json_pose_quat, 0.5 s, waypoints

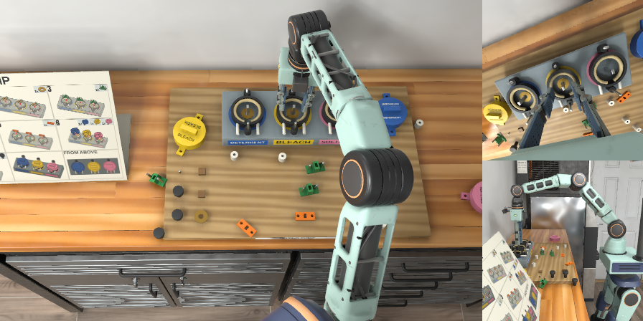R 609 40 120, 0 0 -100, -9 -100 0, 42. Base. Camera -56 188 1239, 42 -1 -91, -1 -100 1
{"arm": {"position": [0.609, 0.040, 0.120], "rotation": [0.001, -0.999, 0.043, 0.001], "gripper": 0.042}, "base": [0.000, 0.000, 0.000]}

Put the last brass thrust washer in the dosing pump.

{"arm": {"position": [0.556, 0.087, 0.139], "rotation": [0.001, -0.992, 0.129, -0.001]}}
